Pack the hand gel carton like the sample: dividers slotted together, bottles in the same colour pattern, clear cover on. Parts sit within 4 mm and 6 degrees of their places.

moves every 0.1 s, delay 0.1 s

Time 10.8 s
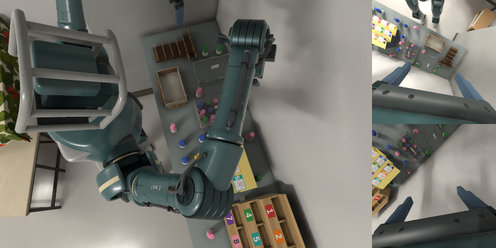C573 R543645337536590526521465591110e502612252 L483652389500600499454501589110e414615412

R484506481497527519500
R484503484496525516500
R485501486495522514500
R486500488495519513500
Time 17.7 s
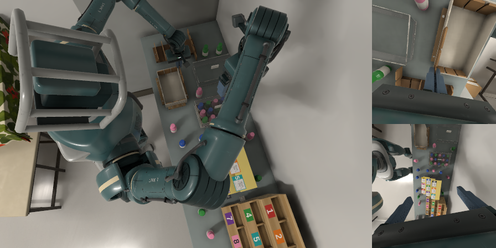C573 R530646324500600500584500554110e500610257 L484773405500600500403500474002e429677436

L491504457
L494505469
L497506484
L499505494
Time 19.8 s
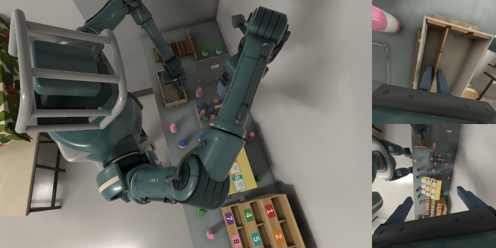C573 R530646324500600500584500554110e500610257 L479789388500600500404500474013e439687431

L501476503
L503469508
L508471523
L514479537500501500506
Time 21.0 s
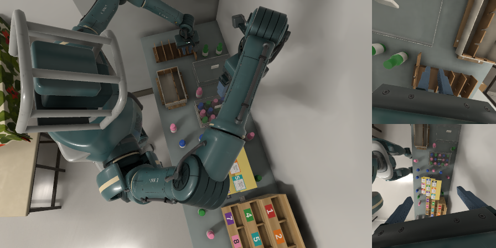C573 R530646324500600500584500554110e500610257 L496774432500600500404500474019e433679435

L515503541500500500500
L511505528
L506506515
L503505505
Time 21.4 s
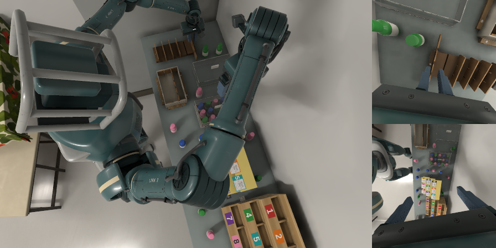C573 R530646324500600500584500554110e500610257 L502775449500600499404500474019e439685431

L501503501
hold
hold
hold
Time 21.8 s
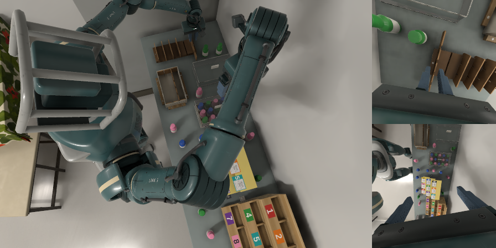C573 R530646324500600500584500554110e500610257 L503777451500600500403500474019e440686430

L498503500
L497507500500501500500
L497511500
L498513500
L499517499
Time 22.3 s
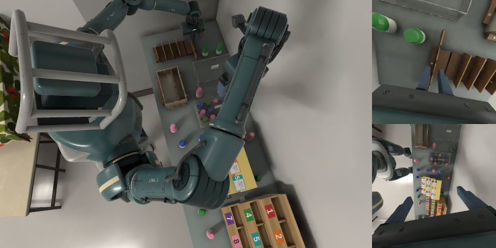C573 R530646324500600500584500554110e500610257 L502780451500600500403500475019e440688430

L500519499
L501516500
L500511500500500500481
hold
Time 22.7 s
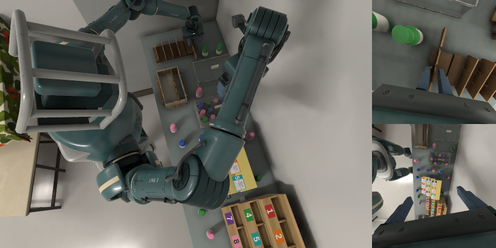C573 R530646324500600500584500554110e500610257 L502786451500600500403500475019e442692428

hold
L500500501
L500500501
L500498500
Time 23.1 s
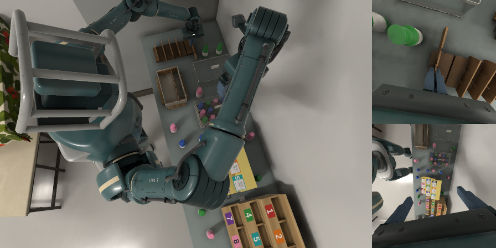C573 R530646324500600500584500554110e500610257 L502788451500600500403500475002e442693428

L500495500
L500492500
L500488500
L499479497
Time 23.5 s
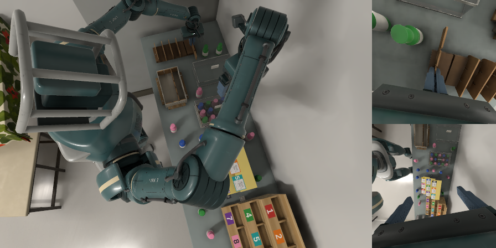C573 R530646324500600500584500554110e500610257 L502786451500600500403500475002e442692428

L497470494
L492467484
L486471474e478472513
L480482462500500500500e478475511
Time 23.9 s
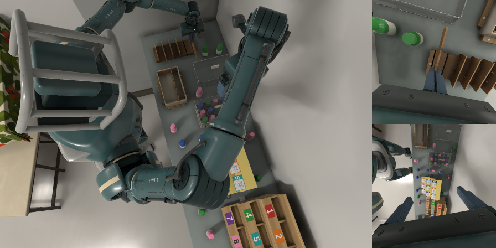C573 R530646324500600500584500554110e500610257 L500775447500600500403500475002e436684433

L476492453e478484509
L474499447e481490507
L474501447
L474500446
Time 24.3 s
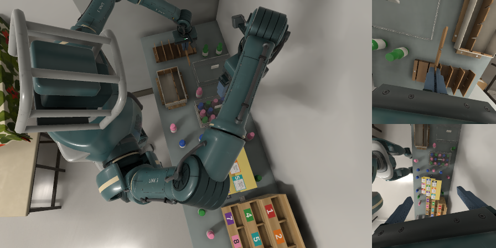C573 R530646324500600500584500554110e500611257 L490770426501600500403501475002e426676437

L474500446500499501500
L474501446
L474502447500500500500
L475505450
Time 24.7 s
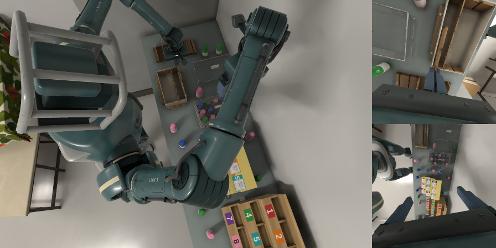C573 R530646324500600500584500554110e500611257 L480770407500600500403500474002e425675437

L478507455
L484510466e514508495
L490512478e513507495
L495511489
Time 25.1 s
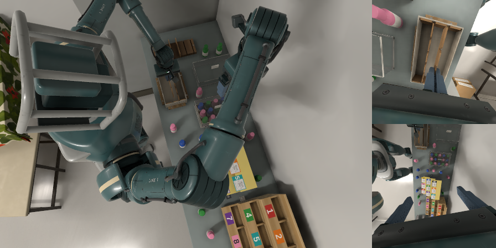C573 R530646324500600500584500554110e500610257 L471773388500600500403500474002e429678436

L498508497
hold
hold
hold
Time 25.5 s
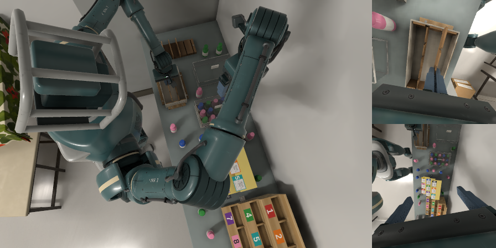C573 R530646324500600500584500554110e500610257 L470776386500600500403500474002e431680435

L500504500
L500508500
L500514500
L501518500e500516498
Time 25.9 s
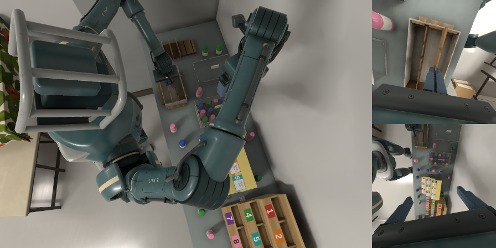C573 R530646324500600500584500554110e500610257 L470778386500600500403500474002e432681435

L500522499e498521498
L500522500e499519497
L500517500
L501510500500499500511
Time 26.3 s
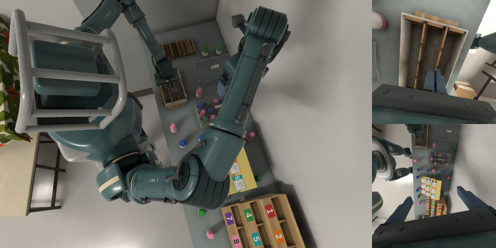C573 R530646324500600500584500554110e500610257 L470787386500600500403500474002e432688434

L500504500
L500501500
hold
L500499500
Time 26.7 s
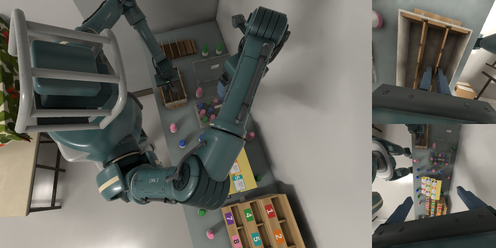C573 R530646324500600500584500554110e500610257 L470789386500600500404500473013e432690433

L500493500
L500486501
L500475504
L500469511
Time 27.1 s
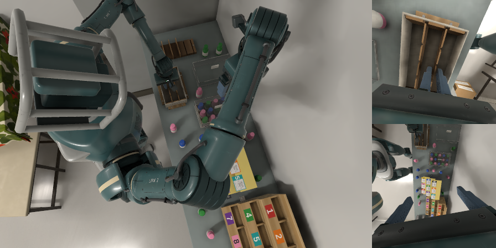C573 R530646324500600500584500554110e500610257 L470785386500600500404500473013e432688434

L502471527
L502480543500501500506
L503489556e470484508
L503497561e473488506
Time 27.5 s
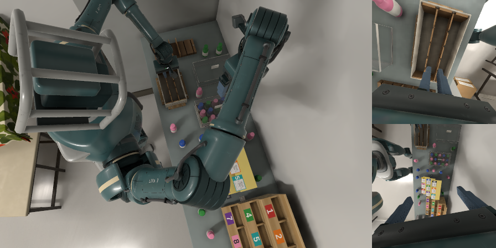C573 R530646324500600500584500554110e500610257 L471774399500600500403500474019e422681438

L504500564
L504500563
L503500561
L503502557
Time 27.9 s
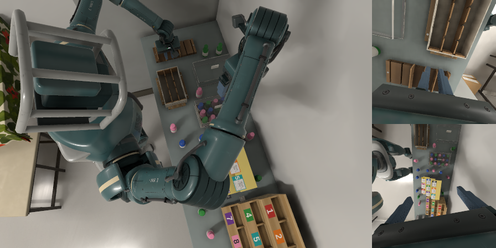C573 R530646324500600500584500554110e500610257 L472774425500600500403500474019e413677440

L502504545
L502505532
L501505517500500500500
L501505506
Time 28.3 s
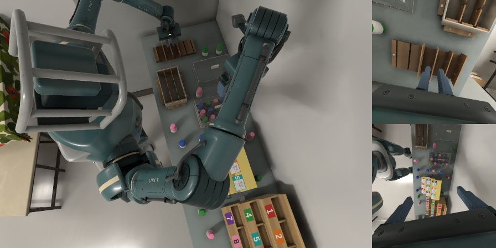C573 R530646324500600500584500554110e500610257 L473776442500600500403500474019e411678440

hold
hold
hold
hold
L499504499
